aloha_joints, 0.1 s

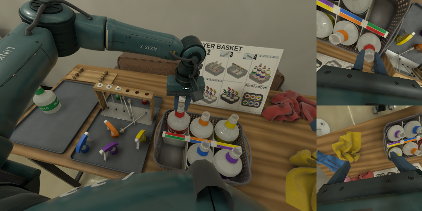R joints -18 123 23 120 -61 76 -142, 363 -315 1119, 0 0 -100, 0 100 0, 110. L joints 97 17 -107 89 -82 76 -97, 467 33 979, -1 1 -100, -23 97 1, 25. Torso joints 451. Base. Head 15 48. Camera 105 20 1377, 65 17 -74, 26 -97 0
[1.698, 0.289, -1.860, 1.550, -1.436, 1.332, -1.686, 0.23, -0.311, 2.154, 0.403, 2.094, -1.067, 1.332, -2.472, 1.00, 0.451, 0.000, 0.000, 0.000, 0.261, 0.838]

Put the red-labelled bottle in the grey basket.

[1.668, 0.284, -1.877, 1.544, -1.464, 1.304, -1.681, 0.17, -0.311, 2.154, 0.402, 2.094, -1.067, 1.332, -2.472, 1.00, 0.451, 0.000, 0.000, 0.000, 0.261, 0.838]
